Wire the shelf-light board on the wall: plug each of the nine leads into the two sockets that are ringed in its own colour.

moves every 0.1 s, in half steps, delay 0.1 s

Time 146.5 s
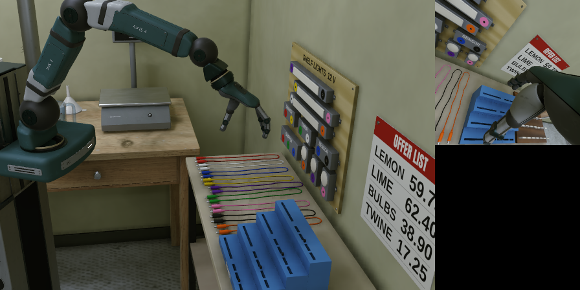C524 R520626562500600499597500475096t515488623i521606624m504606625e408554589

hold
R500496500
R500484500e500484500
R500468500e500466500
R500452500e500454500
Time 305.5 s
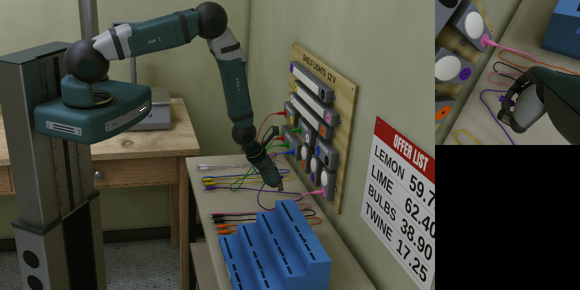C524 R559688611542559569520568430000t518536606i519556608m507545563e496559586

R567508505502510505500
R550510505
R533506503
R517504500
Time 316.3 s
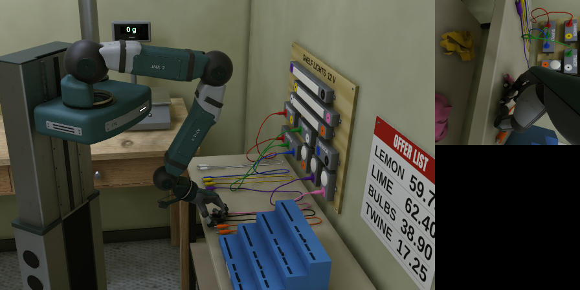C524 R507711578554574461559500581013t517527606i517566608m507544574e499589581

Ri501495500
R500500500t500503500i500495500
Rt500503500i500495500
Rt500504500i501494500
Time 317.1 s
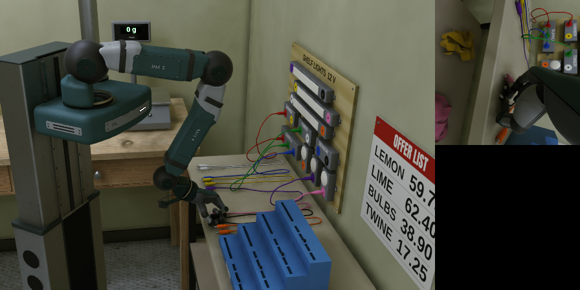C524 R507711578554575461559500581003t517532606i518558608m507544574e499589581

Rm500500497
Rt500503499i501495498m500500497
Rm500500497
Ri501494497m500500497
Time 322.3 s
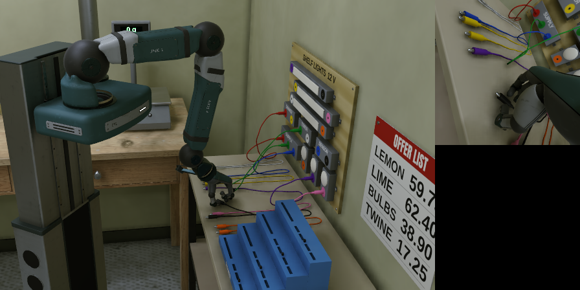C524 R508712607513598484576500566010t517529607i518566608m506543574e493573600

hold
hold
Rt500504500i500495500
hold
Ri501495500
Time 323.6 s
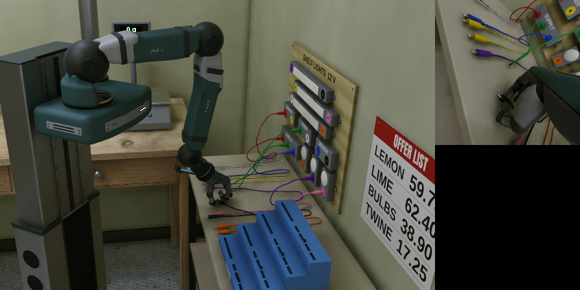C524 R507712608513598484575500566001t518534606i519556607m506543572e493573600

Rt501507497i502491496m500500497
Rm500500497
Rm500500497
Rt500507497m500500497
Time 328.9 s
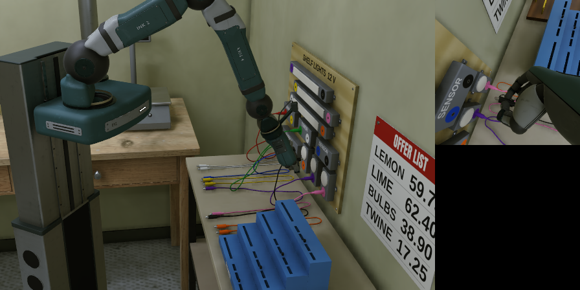C524 R567662589546562563514565426000t518535607i519555609m507545562e489538572

R548510504
R531506504500500500500
R514502502
hold
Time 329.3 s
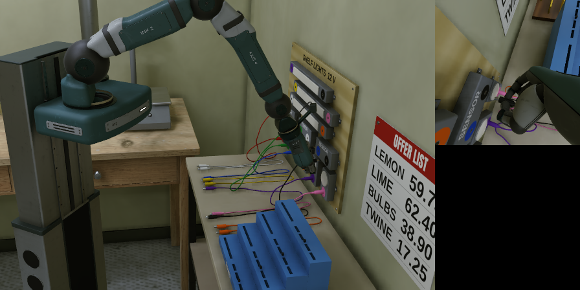C524 R576663590546562563513566426000t518535607i519555609m507545562e492543572

R501500498
hold
R503500499
R511502500500504504500
R521502502502506512500
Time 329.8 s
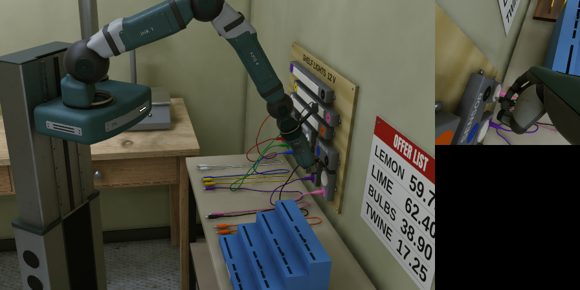C524 R577664590546562563512566426000t518535607i519555609m507545562e493544572

R521500502
R516500502500502504500
R511500500
R511498500
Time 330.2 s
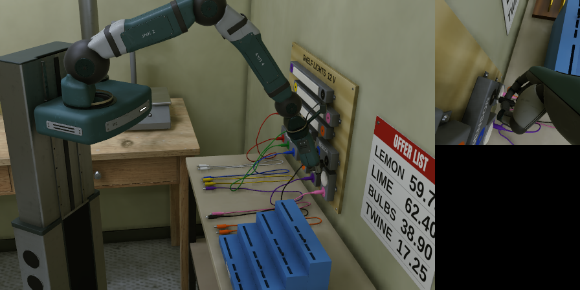C524 R581664590545564562507567426000t518535607i519555609m507545562e494546573

R509500499
R511498500
hold
hold
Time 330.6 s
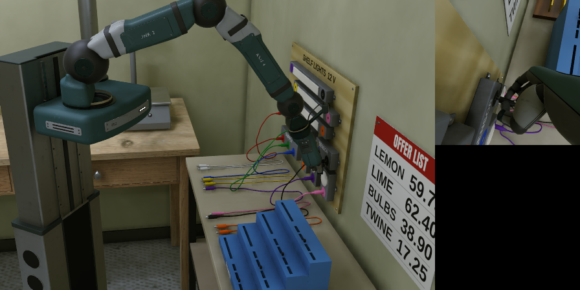C524 R582664590545564562507567426000t518535607i519555609m507545562e494547573

hold
hold
hold
R506498500
R508498501
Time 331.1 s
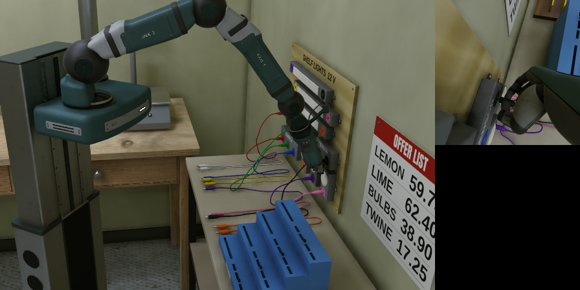C524 R582664590545565562507567426000t517535607i519555609m507545562e494547573

R513498501
R514496502
R516496502
R518498503t505523485i506477480
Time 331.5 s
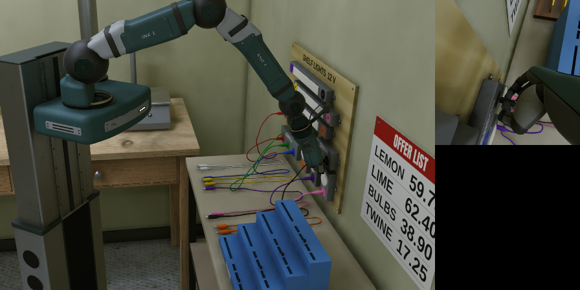C524 R583664590544565562506567426000t516535606i519556609m507545562e494548573

R518498503
R516498504
R518498503
R520498504
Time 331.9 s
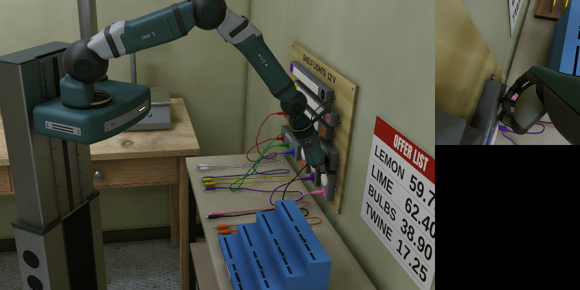C524 R584663591544565562506567426000t516535606i519555608m507545562e495549573

Rt505524484i506477482
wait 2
R504498500t503513493i503487492
R494500498500500500500t501500500i500499500
R492500499t500498500i500502500
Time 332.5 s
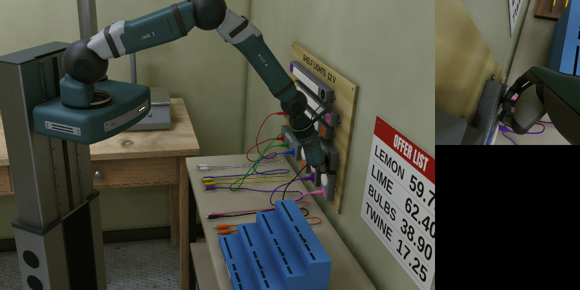C524 R584663590545564562506567426000t516535606i518555609m507545562e494548573

R492500499t500496500i500504500
Rt499491500i498512499m500499503
Rt500489501i498512498m500499507
Rt501496500i499507499m500498507
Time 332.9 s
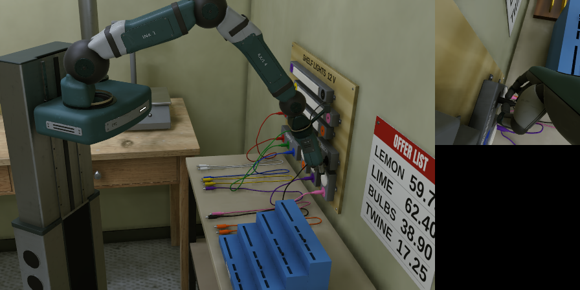C524 R583663590544565562506567426010t516528607i518563608m507544564e494547573

R500500500m500499507
R499498497t501498499i500504500m499500505
R489488489500502500500m499501504
R476476480
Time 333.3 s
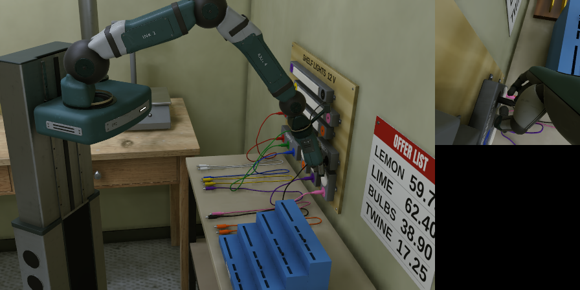C524 R582663590544565562506567426017t517524606i517569608m506543572e494546572

R450462474500502500500
R427456473498500499500
R415466476491482494500
R415486481482464491500
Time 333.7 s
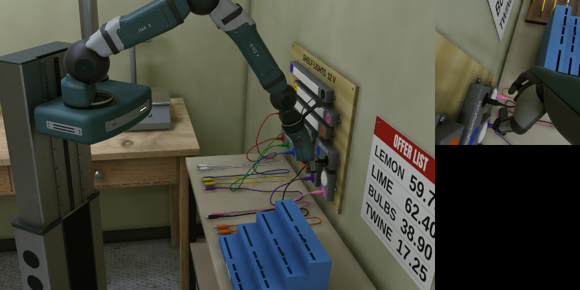C524 R571656585545565561507566425021t517522606i517572607m506544574e487533569

R429508484475450488500
R446522489471444486500
R454528492469444485500
R455528493467444485500
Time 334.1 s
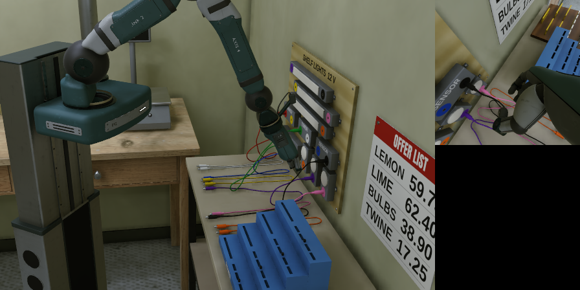C524 R557658581529573562540550423021t517522606i517572607m506544574e484530567

R455528493467444485500
R457528494465444486500
R458528492465446486500
R457528494463446485500
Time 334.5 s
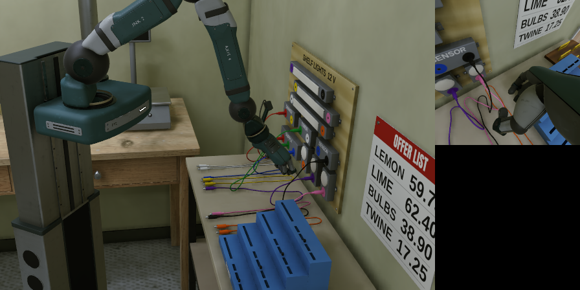C524 R547664579515584552573526437021t517522606i517572607m506544574e486532567

R457526494461446484500
R457526494461448484500
R457526495460450486500
R457528495458450485500
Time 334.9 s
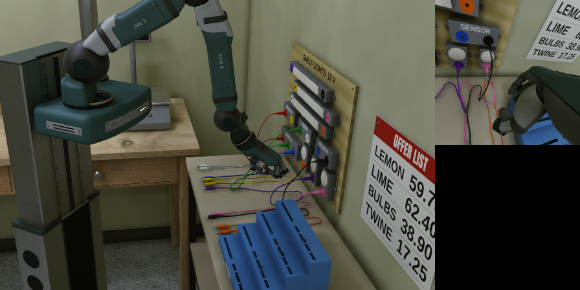C524 R538670577509595531593503464021t517522606i517572607m506544574e488535567

R458526496458450485500
R457526495457450485500
R457526495457452485500
R456526497456452487500
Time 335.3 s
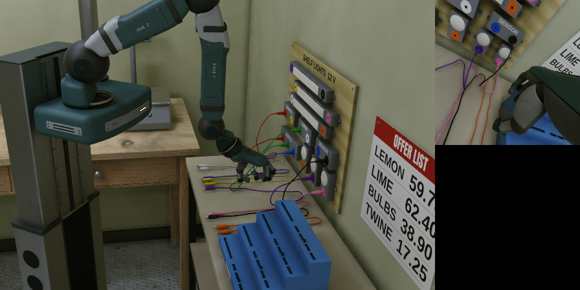C524 R529676575513599505599487501021t517522606i517572607m506544574e491540568

R458526498454454486500
R458526496455454484500
R457528495453454483500
R457526495453456483500
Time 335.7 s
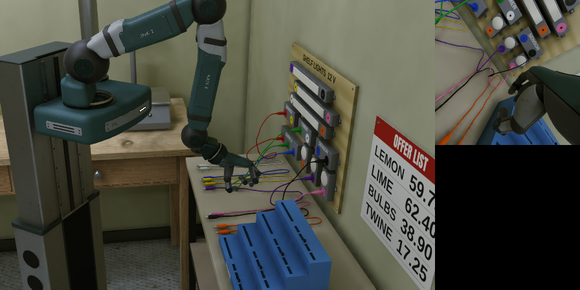C524 R521681573527594480591482538021t517522606i517572607m506544574e495549570

R457526495451456482500
R457530495451458482500
R457540495451460482500
R461552495457464485500
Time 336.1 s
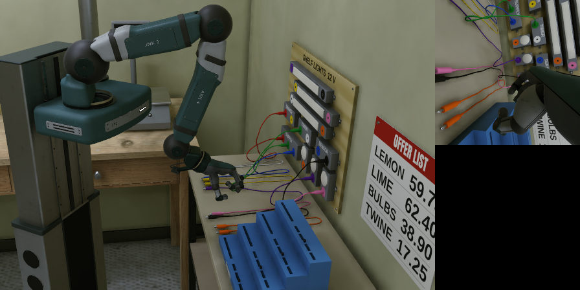C524 R513686571548579461572491569021t517522606i517572607m506544574e499564573

R475566498470476490500
R487574499485488494500
R496562500
R496542499
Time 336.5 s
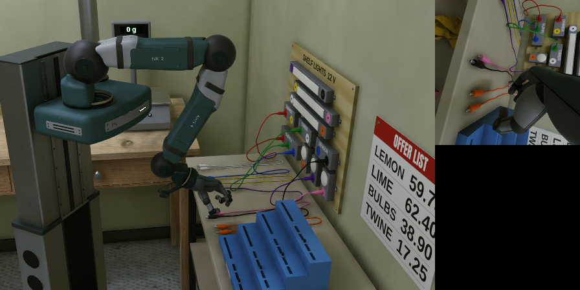C524 R509699570559567455561500580021t517522606i517572607m506544574e501582575

R498522499500500500500
hold
hold
hold
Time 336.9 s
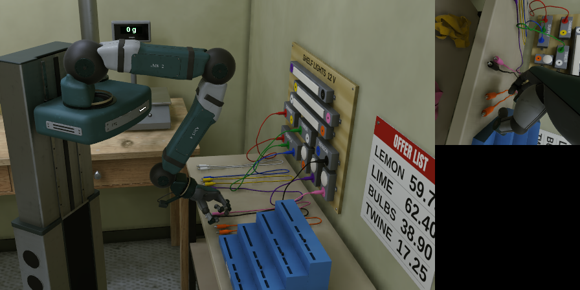C524 R509703570559567455560500580021t517522606i517572607m506544574e501585575

R504514501
R506530502
R504536501
R500530500
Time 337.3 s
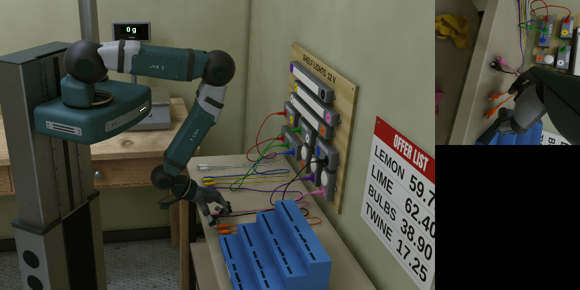C524 R509707571559567455560500580021t517522606i517572607m506544574e501590575

R497520501
R499512502
R500506500
hold
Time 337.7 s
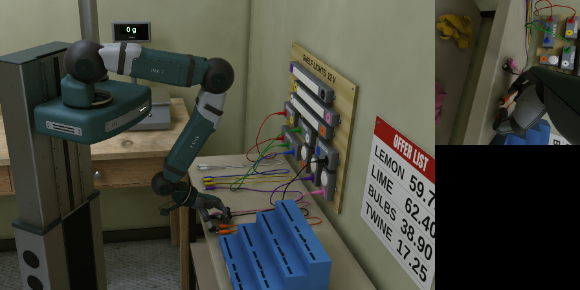C524 R509711571559567455560500580021t517522606i517572607m506544574e500593575

hold
hold
Rt500505500i500495500
hold
Ri500495500
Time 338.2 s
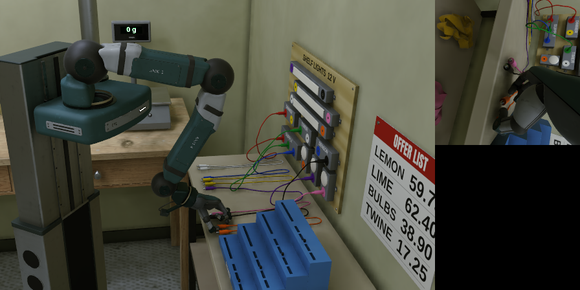C524 R509711571559567455560500580018t517524606i517570607m506544574e500593575

Ri500495500
Rt500501500i500495500
Rt500497500i501495500
Rt500496500i501495500
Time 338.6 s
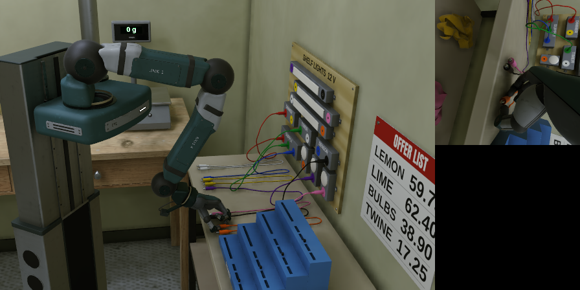C524 R509711571559567455560500580012t517527606i518564608m506544574e500593575

Ri501495500
Ri500495500
Ri500495500
Ri500495500
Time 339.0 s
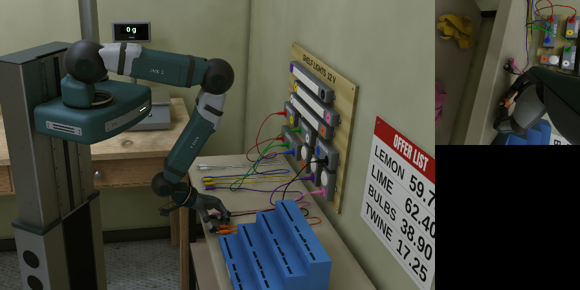C524 R509711571559567455560500580013t517524606i518559608m506544574e500593575

Ri501495500
Ri501495499
Rt500502500i500498499
Rt500506499i500496497m500500498
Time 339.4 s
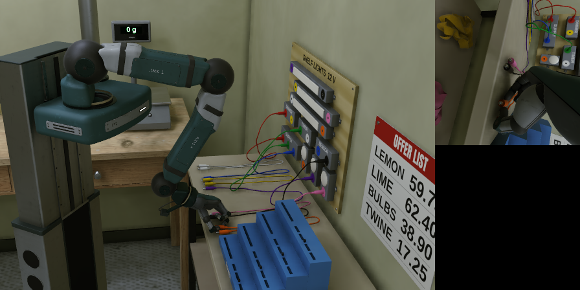C524 R509711571559567455560500580010t517523606i519554608m506544574e500593575

Rm500500497
Rt500503499
Rt501503499i501496499m500500497
Ri501495499m500500497
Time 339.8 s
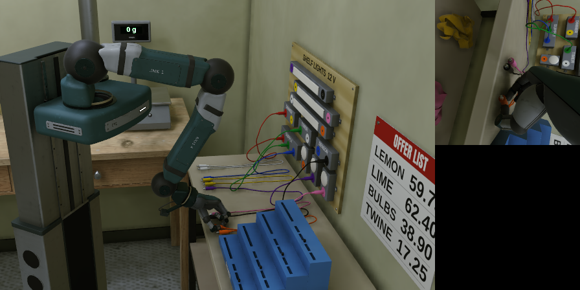C524 R509711571559567455560500580005t517528606i519553607m506544571e500593575

Rm500500497
Rt500503499i501494497m500500497
Ri501493496m500500497
Rt500504499m500500497
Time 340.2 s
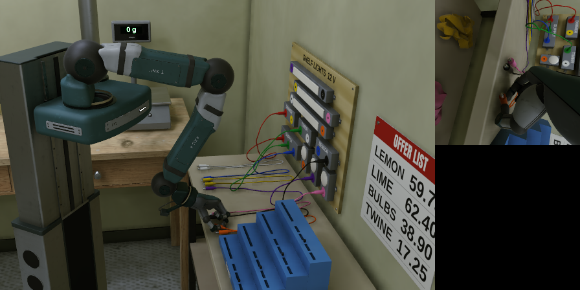C524 R509711571559567455560500580003t517530606i519552608m506544567e500592575

Ri501492495m500500497
hold
Rm500501498
Rt500503498i502491494
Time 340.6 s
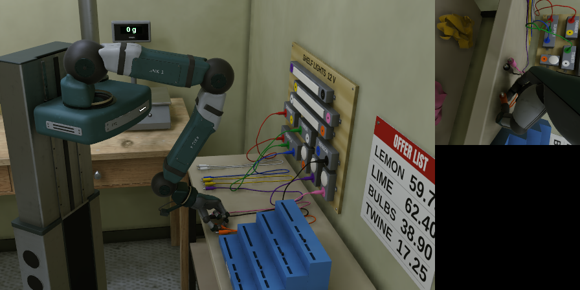C524 R509711571559567455560500580002t517531606i519553609m506544564e500592575

hold
Rt500505497i502490493
R500482500t501506497
R501458503502500501500i502489492
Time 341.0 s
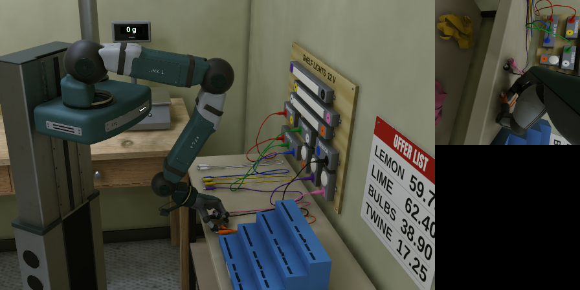C524 R509711571559567455560500580002t517532606i519553609m506545563e500591575

R502450527510500508500t500502498i501490493
R503458562520498521500t499498499i500493495
R506476593527500530500
R505494612531502536500i501492495
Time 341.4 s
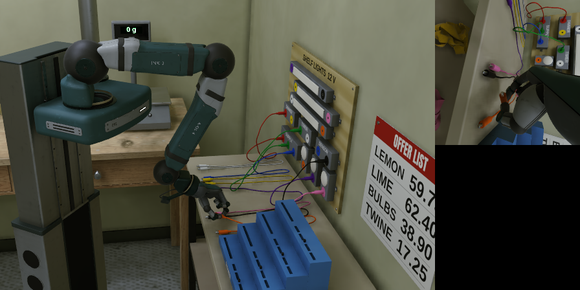C524 R509702579553576462560499580002t518531606i519553609m506545563e499576584

R503506611528504537500t500502499i502492495
R502510602523506533500t500503499
R500522569514506523500t501504498i500492494
R499538534508504512500t501505497i499491493
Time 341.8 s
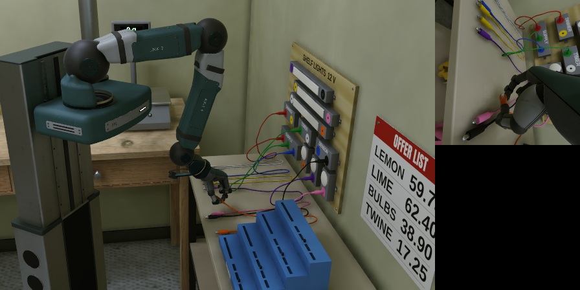C524 R509704600531592475563499577002t517531607i523552609m506545563e494568596

R497538512511514511500
R498520506519528516500t500501499i502494496
R498508506526540521500t499499499i501495496
R498504506530546523500
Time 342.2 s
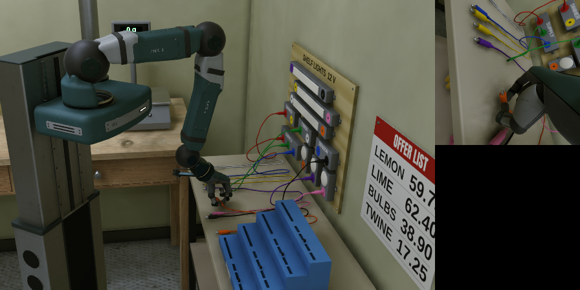C524 R509710603518596481574499568002t518532607i520552609m506545563e494572597

R500504506530548521500i500494496
R500504504531550519500
R500506504535552516500
R503504503536552512500
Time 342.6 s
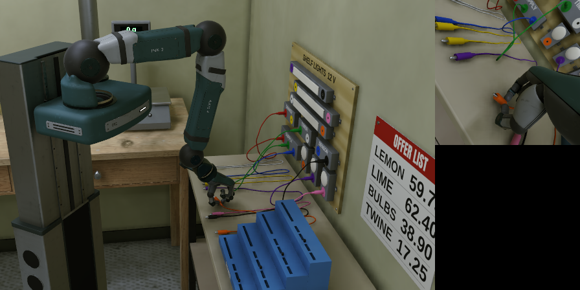C524 R508712605500600500592500538003t517530607i519551607m506545563e495572595

R506504502536550508500i501496498
R504504501537548504500m500500501
R504504501540548501500t500503498
R506504502544548498500t501504498i501497499
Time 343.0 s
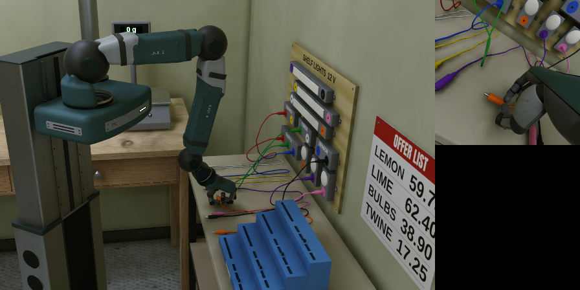C524 R508712607499596527600500504001t517530606i520547605m506545563e496577594

R506506500545544495500t501505499i500499500
R504506500547540491500i499501501m500500501
R503504499543534489500t500503500m500499502
R503504499537526489500t500503500i500499500
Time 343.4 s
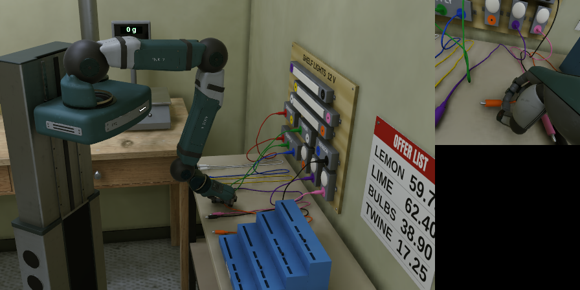C524 R510712608515583554596500473000t518535605i520547606m506545564e496587593

R504502500528518490500t500503499i500498499m500500502
R503502499517510494500t500504498i501495497
R503500499508504497500t500504498i501494496m500501500
Rt500505498i501493496m500500499
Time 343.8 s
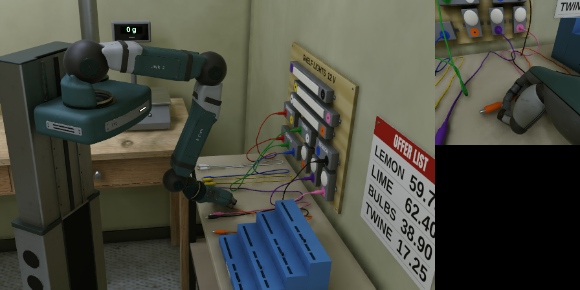C524 R511712609526571565593501462000t518536605i520547606m506544566e495593593

hold
R500500500500500500500t501506498i501493496m500500498
Rt501507497
hold
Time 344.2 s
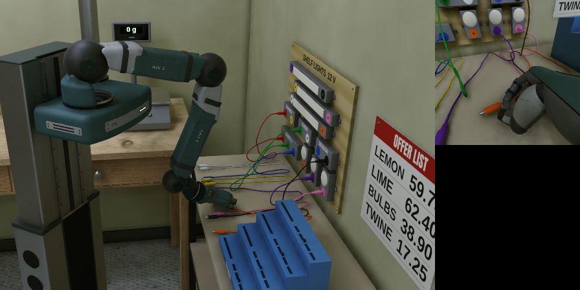C524 R511712609527571565592500462000t518536605i520546606m506544564e495593593

Rm500501499
Rt501505498i501496496m500501500
Rt500498500i499507500m500501503
Rt499491502i497520502m500498506
